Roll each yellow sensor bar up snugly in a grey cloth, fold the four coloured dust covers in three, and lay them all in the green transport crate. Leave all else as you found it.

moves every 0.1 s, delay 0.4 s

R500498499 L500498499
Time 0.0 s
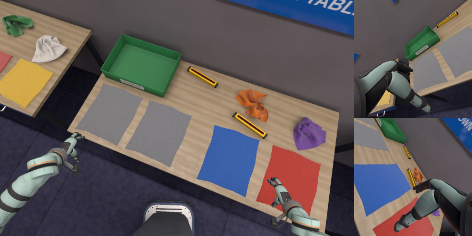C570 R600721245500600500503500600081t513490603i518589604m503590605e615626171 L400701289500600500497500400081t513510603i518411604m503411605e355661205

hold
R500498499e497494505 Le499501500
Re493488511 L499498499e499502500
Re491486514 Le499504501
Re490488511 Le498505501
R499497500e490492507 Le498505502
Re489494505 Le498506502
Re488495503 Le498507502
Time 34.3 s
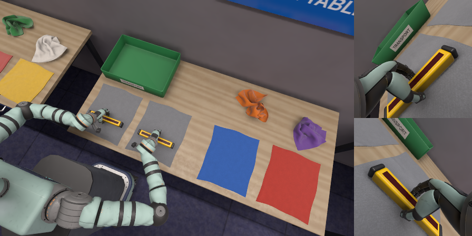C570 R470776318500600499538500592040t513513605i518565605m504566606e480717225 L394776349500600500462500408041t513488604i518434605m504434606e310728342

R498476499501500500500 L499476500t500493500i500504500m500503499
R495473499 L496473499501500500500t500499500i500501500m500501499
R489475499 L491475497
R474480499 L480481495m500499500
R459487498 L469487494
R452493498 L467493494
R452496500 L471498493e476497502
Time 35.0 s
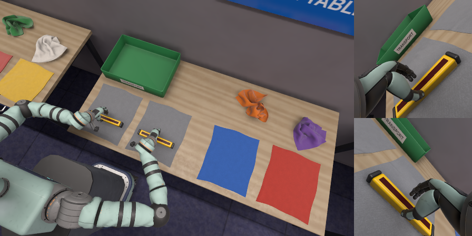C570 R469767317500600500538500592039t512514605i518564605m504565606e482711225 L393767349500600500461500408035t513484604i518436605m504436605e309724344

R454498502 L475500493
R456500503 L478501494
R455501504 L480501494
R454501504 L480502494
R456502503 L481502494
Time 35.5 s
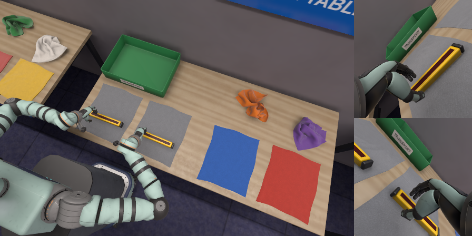C570 R446762317500600501539499592038t512514605i518564605m504565606e478721235 L378762346501600501461501408038t513486604i518435605m504436605e296723345

R459503503 L483504493
R463507502 L486507493
R467511500 L488510494
R475514498 L491514494
R484515498e491508504 L494515495
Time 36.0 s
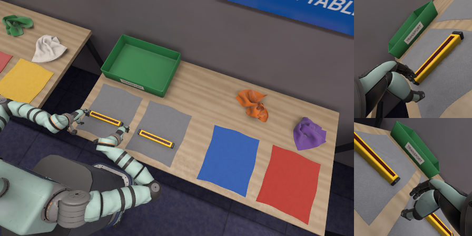C570 R422764320500600500539500592038t512514605i518564605m504565605e467735251 L368764343500600501461501408038t513486604i518435605m504436605e286724344

R492510498500500501500 L498509497
hold
hold
hold
hold
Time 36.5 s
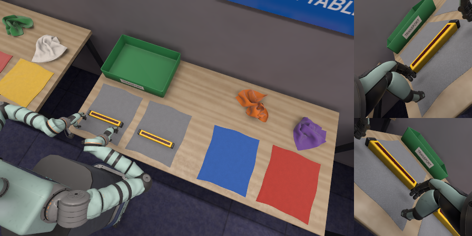C570 R408771320500600500538500592038t512514605i518564605m504565606e459743256 L362771340500600501461500408038t513486604i518435605m504436605e282727341

hold
hold
R500499499
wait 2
L499499499
hold
R500501500 L499501499
R500505500 L500506498
R500509500 L500509497
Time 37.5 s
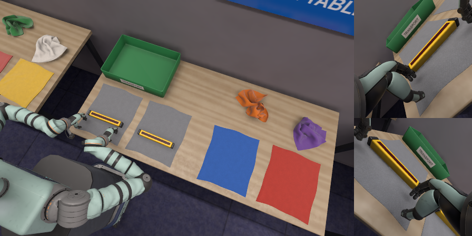C570 R408772320500600500538500592038t512514605i518564605m504565605e459742255 L363771340500600500462500408038t513486604i518435605m504436605e282728341

R500510499 L499510498
R500507499500500499500 L499507498
L500502498
hold
hold
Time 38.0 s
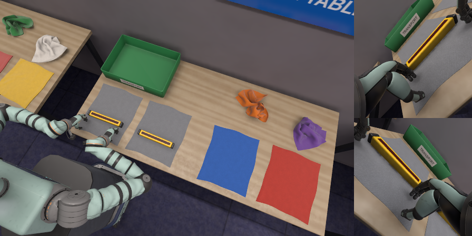C570 R409775320500600500539500592038t512514605i518564605m504565606e459743255 L362775340500600500462500408038t513486604i518435605m504436605e281729340

hold
L500499499
R500499499 L499500499
R500500499 L499501499
L500502499
L500502499
L500502499
R500500500 L500502499
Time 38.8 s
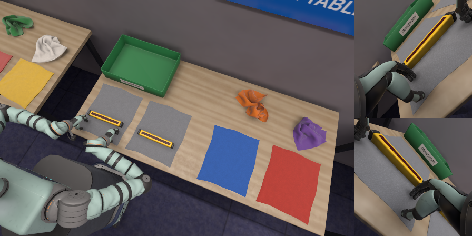C570 R409777320500600500538500592038t512514605i518564605m504565606e459743254 L362777340500600500461500408038t513486604i518435605m504436605e281730339

hold
L499502500
R499500499
hold
Li500500501m499500501
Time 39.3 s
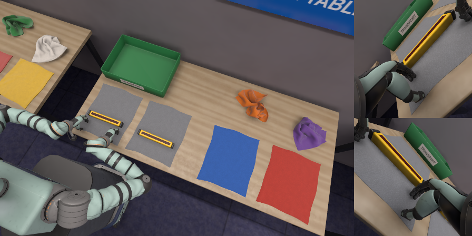C570 R409777320500600500539500592038t512514605i518564605m504565605e459743254 L363778339500600500461500408038t512486604i518435605m504435605e281731339

hold
Lt501500501
Rt501500500 L499502499
Lm500499501
R500500500t501500499 Lm500499500
L499501499
hold
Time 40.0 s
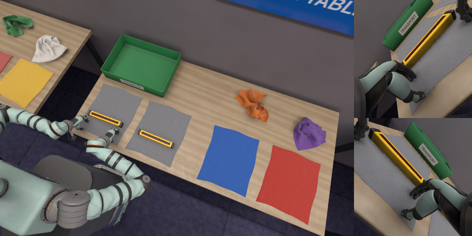C570 R409777320500600500538500592038t513514605i518564605m504565605e459743254 L363778340500600500461500408038t512486605i517436606m503436606e281730339

Lt501501500i501499499m500499500
R499500499
Rt500500501
hold
R500501499i500501500 Li499500500
Lt500502500m501500500
hold
Rt499499500
hold
L500501499m499500500
hold
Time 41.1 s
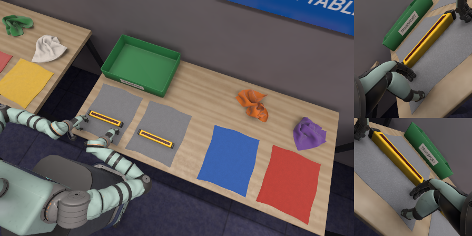C570 R409778320500600500539500592038t513514605i518565605m503565605e459743254 L362778340500600500462500408038t513486604i517435605m504435605e281730339

Rt500503500i500498500m500497500 Lt500498500i500502500m499503500
R500500500t500505500i500495500m500495500 L500501500t500496500i500505500m500505500
R500500501 L501501501t500495500
R501501502t500505500i500495500m500495500 L501501502i500504500m500505500
R501501502t500505500i500495500m500495500 L500501502t500495500i500504500m500505500
R501500502m500495500 L500501502t500495500i500504500m500505500
R501500502t500505500i500495500m500495500 L501501502500500500500t500495500i500504500m500505500
R501501502t500506500i500495500m500495500 L501502502t500494500i500504500m500505500
R501501502i500495500m500495500 L500501502i500504501m500505500
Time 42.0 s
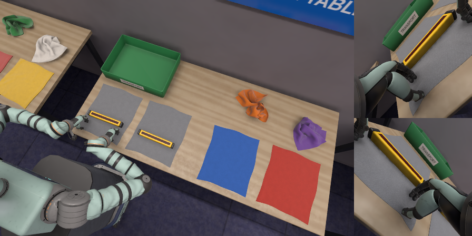C570 R409778321500600500538500592029t513518605i518559605m503559605e459743254 L363778340500600500462500408030t512484605i517440605m503441605e281730339

R501501502t500506500i500495500m500495500 L500501502t501494500m500505500
R501501502t500506500i500495500m500494500 L501502502t501494500i500505500m500506500
R501501502t500507500i500495500m500494500 L501502502t500494500i500506500m500506500
R501501502t500507500i500495500m500494500 L500502502t500493500i500506500m500506500
R501501502t500508499i500494500m500494499 L500501502t500493500i500506500m500506500
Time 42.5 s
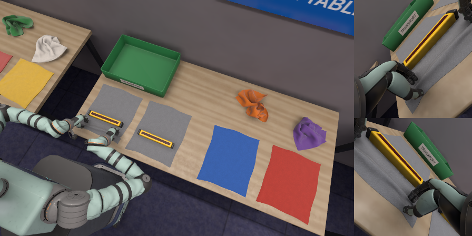C570 R410778322500600500538500592017t512523605i518552605m503552606e459743255 L363778341500600500461500408019t512479605i517447606m503448606e282730339

R501501502t501508499i500494500m500494499 L500502502t500492499i500507499m500506499
Rt501507499i500494499m500494499 L500502501t500492499i500507499m500506499
Rt500506500i500494498m500495500 Li500506499m500506499
Rt500502499m500495500 Lt500498500i500505499
Rt501514495i499491497m500496498 Lt501491497i500505498m501503498
